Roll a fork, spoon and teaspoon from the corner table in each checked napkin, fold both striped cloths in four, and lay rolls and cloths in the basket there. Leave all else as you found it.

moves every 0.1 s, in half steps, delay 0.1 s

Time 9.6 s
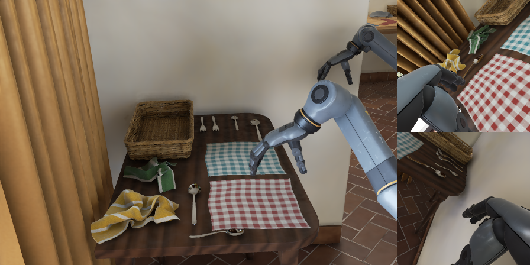C524 R639630657501600500403501525096t517487622i529606624m506607625r482607621e720630607 L546629474500600499597500475096t517513622i529394623m506393625r482393621e606627400

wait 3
Re503494497 Le503494497
R500502500e505490495 L500502500e507490496
Re504490493 Le509488496
Re504490493 Le509488496
Re504486491 Le511484495
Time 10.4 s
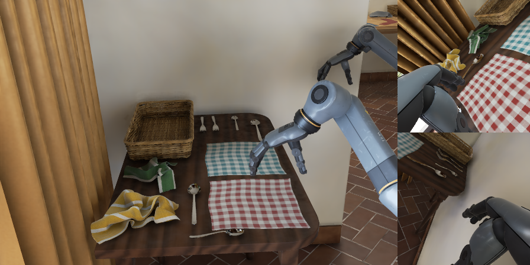C524 R639630657501600500403501525096t517487622i529606624m506607625r482607621e721628606 L546629474500600499597500475096t517513622i529394623m506393625r482393621e607625399

Re506482490 Le513482495
Re508480490 Le513480493
Re507480488 Le513478493
Re507476488 Le515476494
Re507474488 Le515474494
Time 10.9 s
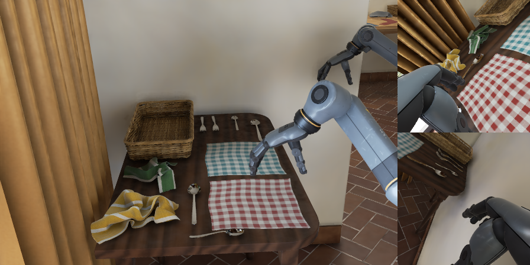C524 R639630657501600500403501525096t517487622i529606624m506607625r482607621e722623603 L546629475500600499597500475096t517513622i529394623m506393625r482393621e610620398

Re505476488 L500502500e515474494
Re505476488 Le515476494
Re505474488 Le514476497
Re505474488 Le514474497
Re503474489 Le514472497
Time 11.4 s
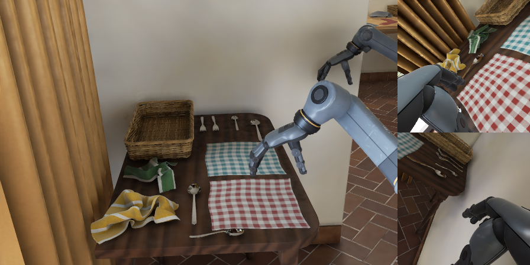C524 R639630657501600500403501525096t517487622i529606624m506607625r482607621e724616600 L546629474500600499597499475096t517513622i529394623m506393625r482393621e614613396

Re503474489 Le514472497
Re503472489 Le514472497
R498500500e501472489 Le514472497
Re501472489 Le514472499
Re501470489 L502500500e512472499
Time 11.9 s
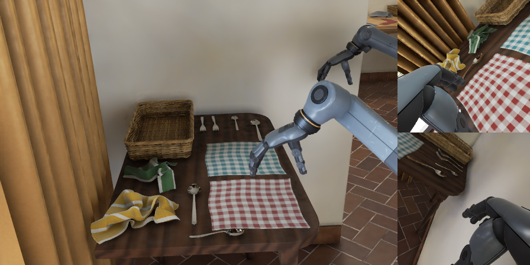C524 R639630657501600500403501525096t517487622i529606624m506607625r482607621e725608597 L546629474500600499597500475096t517513622i529394623m506393625r482393621e617605396

Re501472489 Le512474499
Re502478491 L500498500e508478500
R500498500e501484494 Le506484501
Re501488496
hold
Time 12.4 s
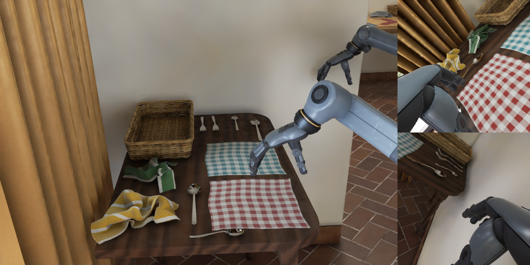C524 R639630657501600500403501525096t517487622i529606623m506607625r482607621e725601594 L546629474500600499597499475096t517513622i529394623m506393625r482393621e620598396

Re501494498 Le502494500
hold
hold
hold
hold
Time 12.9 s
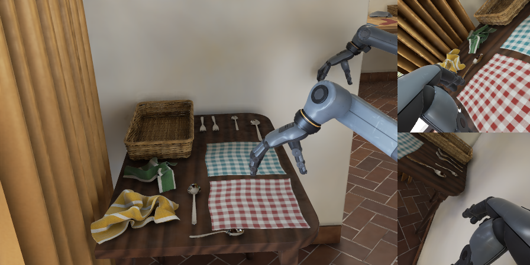C524 R639630657501600500403501525096t517487622i529606624m506607625r482607621e725600594 L546629475500600499597500475096t517513622i529394623m506393625r482393621e621598396

R486496466 L507496480
R471496433 L513494460
R468494419 L517494451
R468492421 L515494453
R466496422 L516494455
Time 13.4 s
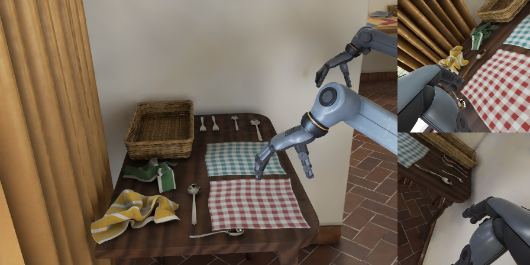C524 R633629644501600500403501525096t517487622i529606623m506607625r482607621e727602591 L549628466500600499597500475096t517513622i529394623m506393625r482393621e625596390

R467498424 L514496457
R467498426 L514496455
R467496424 L515494453
R466494422 L515494453502500500500
R466496422 L516496455
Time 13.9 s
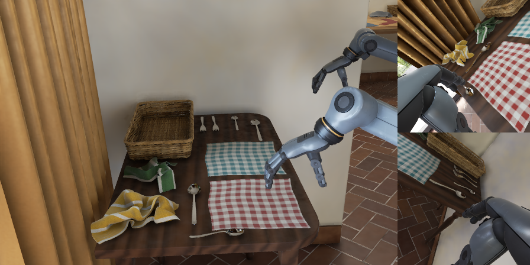C524 R623628622501600500403501525096t517487622i529606623m506607625r482607621e727605588 L553626454500600499597500475096t517513622i529394623m506393625r482393621e634591381

R467496424 L516496455
R467496424 L514494455
R467496424 L514494455
R467496424 L516494455
R467496424 L516496455
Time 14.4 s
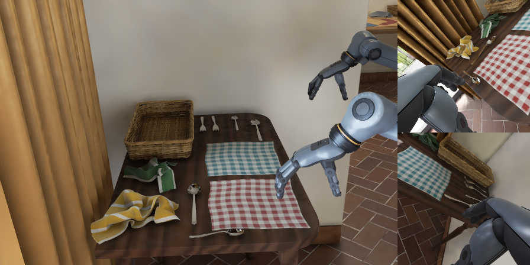C524 R614627601501600500403501525096t517487622i529606623m506607625r482607621e722609587 L557625442500600500597500475096t517513622i529394623m506393625r482393621e645584374

R466496422 L515496453
R467496424 L516496455
R468496430 L514496457
R481498457 L508496473
R494500485
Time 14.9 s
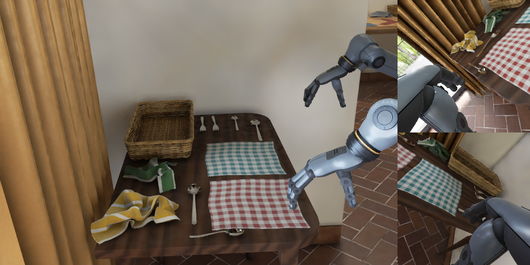C524 R605626581501600500403501525096t517487622i529606623m506607625r482607621e710613589 L561624429500600500597500475096t517513622i529394623m506393625r482393621e657580369

hold
hold
hold
hold
R500500500500500502500 B500500496
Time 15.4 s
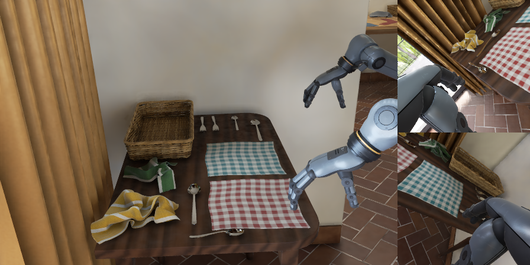C524 R605626581501600500403501525096t517487622i529606623m506607625r482607621e710613588 L561624429500600500597500475096t517513622i529394623m506393625r482393621e657580370

B500500485
B500500469
R501500504 L499500504 B500500453
R503500503 B500500441
B500500433
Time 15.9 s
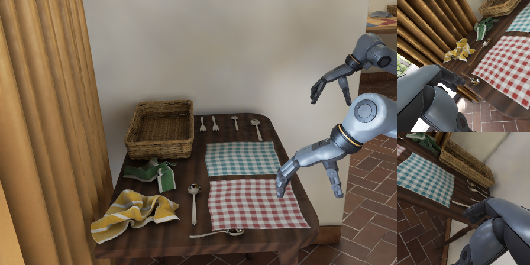C524 R615626590500600500406500535096t517487622i529606623m506607625r482607621e719613587 L555624444500600500594500465096t517513622i529394623m506393625r482393621e648580373

B500500430
B500500431
B500500435
B500500443
B500500455
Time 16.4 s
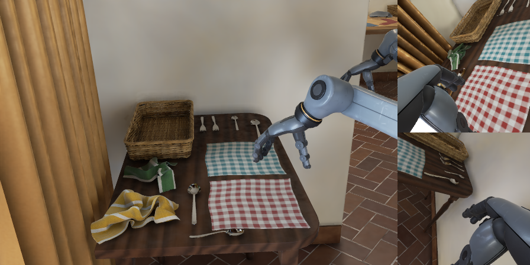C524 R644626606500600500418500558096t517487622i529606623m506607625r482607621e744613577 L549624481500600499582500442096t517513622i529394623m506393625r482393621e620580389

B500500470
B500500486
R496498498 L499500496 B505500498
B516500502
R497502503 B530500501
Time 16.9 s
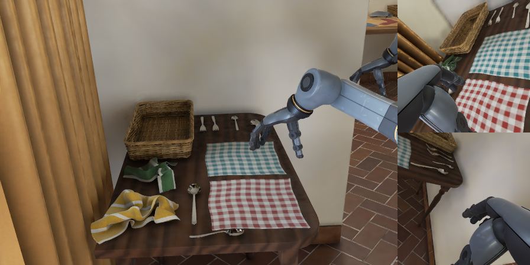C524 R653626610499600500423499564096t517487622i529606623m506607625r482607621e752613572 L548623492500600500577500436096t517513622i529394623m506393625r482393621e610580397

L492504506500500500500 B542500500
L493504508 B551500500
B557500500
B560500500
B558500500
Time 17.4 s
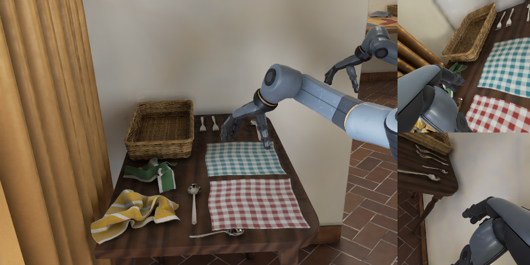C524 R632626628500600500423500564096t517487622i529606623m506607625r482607621e733613587 L528624509500600500577500436096t517513622i529394623m506393625r482393621e592580412

B553500500
B545500500
B534500500
B520500500
B507500501
